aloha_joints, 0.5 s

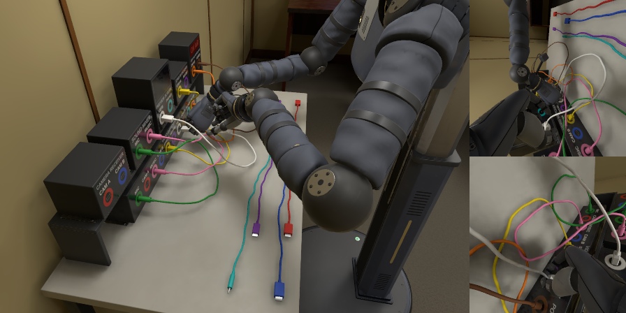R joints 23 13 -43 86 11 -58 -54, 576 -78 51, 58 -41 -70, 21 91 -36, 0, tips 14 39 124, 17 55 126, 6 45 64, -10 43 57, -22 42 52. L joints 32 52 -67 126 17 -36 -24, 464 92 179, 75 -1 -66, 0 100 -1, 18, tips 15 -24 124, 16 -70 126, 6 -44 74, -10 -40 66, -21 -39 59. Torso joints 799. Base. Camera 266 829 673, 15 -78 -61, -98 -18 0
[0.558, 0.914, -1.165, 2.192, 0.292, -0.626, -0.414, 0.18, 0.015, -0.024, 0.124, 0.016, -0.070, 0.126, 0.006, -0.044, 0.074, -0.010, -0.040, 0.066, -0.021, -0.039, 0.059, 0.407, 0.235, -0.757, 1.499, 0.185, -1.011, -0.934, 0.00, 0.014, 0.039, 0.124, 0.017, 0.055, 0.126, 0.006, 0.045, 0.064, -0.010, 0.043, 0.057, -0.022, 0.042, 0.052, 0.799, 0.000, 0.000, 0.000]

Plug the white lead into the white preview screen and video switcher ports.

[0.561, 0.912, -1.167, 2.189, 0.295, -0.625, -0.416, 0.18, 0.015, -0.024, 0.124, 0.015, -0.070, 0.126, 0.006, -0.044, 0.074, -0.010, -0.040, 0.066, -0.021, -0.039, 0.059, 0.417, 0.226, -0.758, 1.480, 0.185, -1.004, -0.936, 0.00, 0.017, 0.055, 0.118, 0.020, 0.039, 0.119, 0.006, 0.045, 0.064, -0.010, 0.043, 0.057, -0.022, 0.042, 0.051, 0.799, 0.000, 0.000, 0.000]
